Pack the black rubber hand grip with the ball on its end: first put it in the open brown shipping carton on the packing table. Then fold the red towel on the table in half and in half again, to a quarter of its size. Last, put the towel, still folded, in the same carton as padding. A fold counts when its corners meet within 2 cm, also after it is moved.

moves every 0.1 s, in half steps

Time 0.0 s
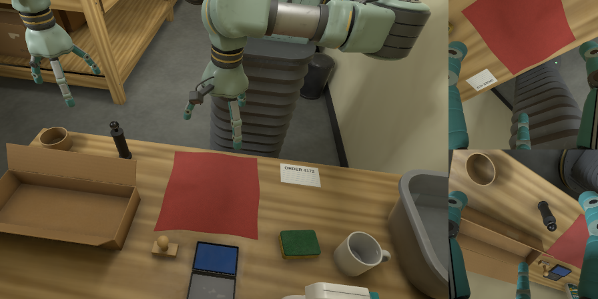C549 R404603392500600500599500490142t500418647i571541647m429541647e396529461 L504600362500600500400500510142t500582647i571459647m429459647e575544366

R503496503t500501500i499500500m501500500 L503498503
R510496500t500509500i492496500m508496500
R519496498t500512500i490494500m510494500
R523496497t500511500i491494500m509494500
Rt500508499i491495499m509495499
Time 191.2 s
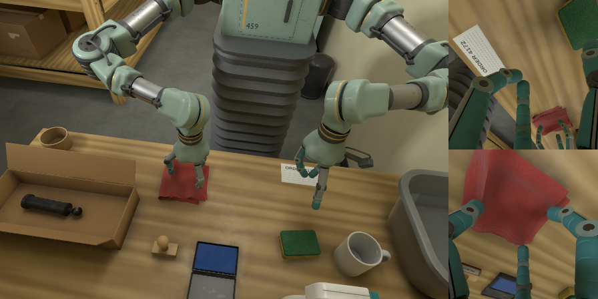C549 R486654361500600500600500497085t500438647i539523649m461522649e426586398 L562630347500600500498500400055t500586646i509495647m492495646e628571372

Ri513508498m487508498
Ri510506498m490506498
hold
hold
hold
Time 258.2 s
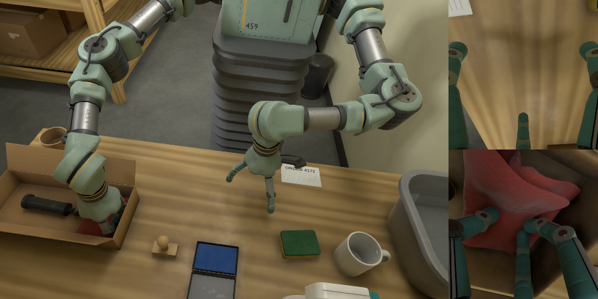C549 R435662324498600500597502477025t500457647i508504646m492505646e433584393 L533648350505600499532498405142t500582646i571459647m429459647e598585367

R503510505
hold
hold
hold
hold
R501508504500500498500
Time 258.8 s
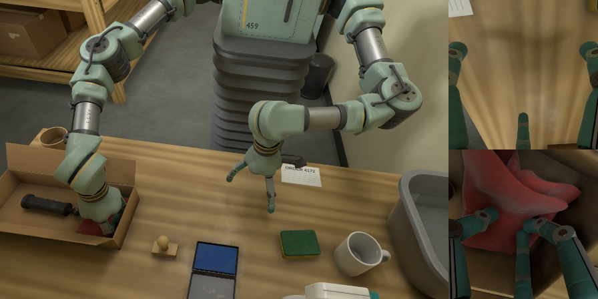C549 R435662324497600500597502477025t500456647i508504646m492504646e433584393 L533648350505600499532497405142t500582646i571459647m429459647e598585367

R501508504501500496500
hold
hold
hold
Rt500511500
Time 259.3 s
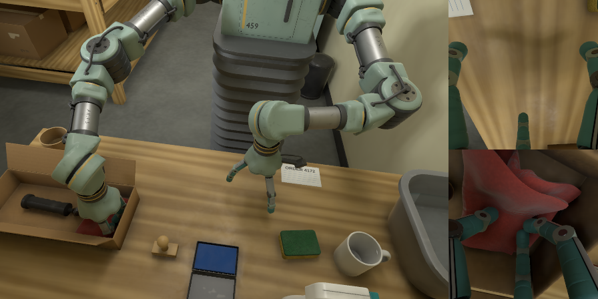C549 R435662324499600500597501477025t500456647i508504646m492504646e434584393 L533648351505600499532497405142t500582646i571459647m429459647e598585367

Rt500517500
hold
hold
hold
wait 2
R505508505499498496500
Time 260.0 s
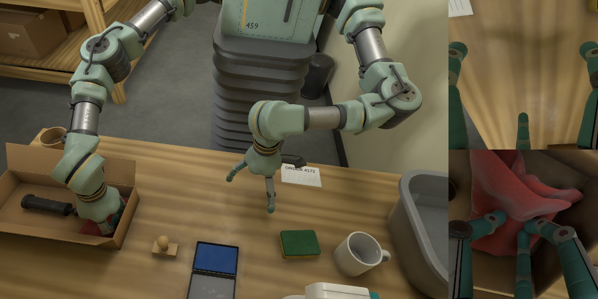C549 R435662324498600500597502477019t500466648i508506646m492505646e434584392 L533648351505600499532497405142t500582646i571459647m429459647e598585367

hold
hold
hold
R505510505500500498500
Rt500499498
hold
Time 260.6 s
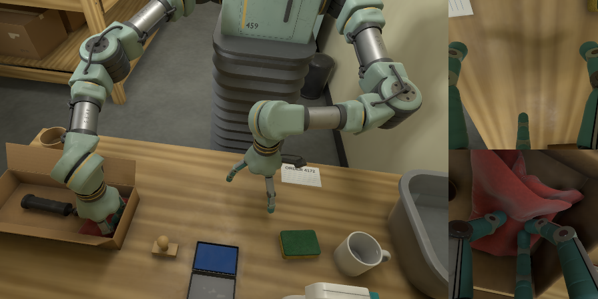C549 R435662324499600500597501478019t500466648i508506646m492506646e433584393 L533648351505600499532497405142t500582646i571459647m429459647e598585367

Rt500500499
hold
hold
R503508505
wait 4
R503506507499500494500
R501504506498500489500
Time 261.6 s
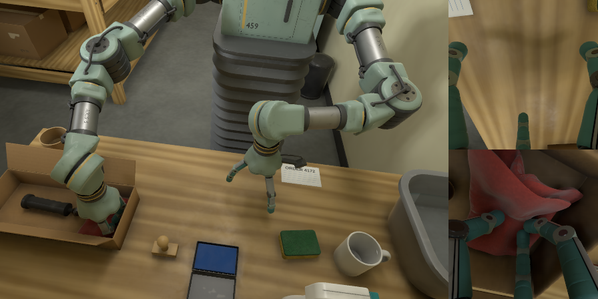C549 R435662324500600500597500478020t500464647i508505646m492504646e433584393 L533648350505600499532497405142t500582646i571459647m429459647e598585367

R499502506498500483500
R499498506499500477500
R497496505498500473500
R497496505496500471500
R499496506497500475500
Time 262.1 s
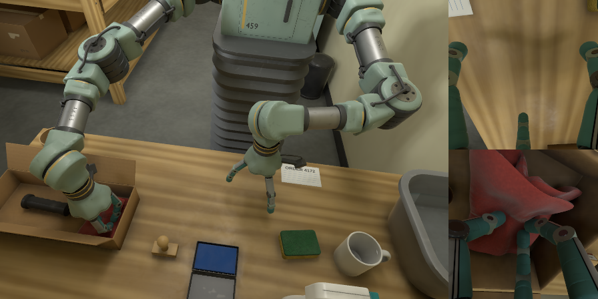C549 R434661324513599499597487478020t500466646i509505647m492505646e432585394 L533648350505600499532497405142t500582646i571459647m429459647e598585367

R501496506498500481500
R503498505499500487500
R505500505
hold
hold
